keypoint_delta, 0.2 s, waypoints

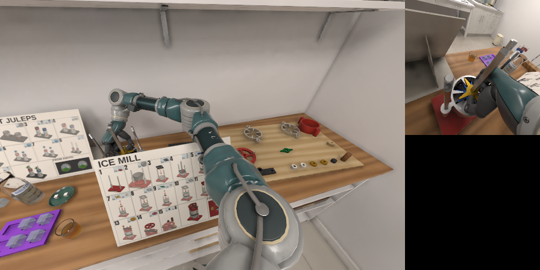R -326 425 379, 23 96 -18, -59 -1 -81, 16, tips 17 26 106, 17 67 108, 6 45 62, -10 43 56, -22 42 51. Base. Head -60 40. Camera 568, 0 65 76, 100 0 0

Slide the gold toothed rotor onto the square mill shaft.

R500501500503500503498499496t500497500i500503500m500499501r500500500l501499501 B500500500
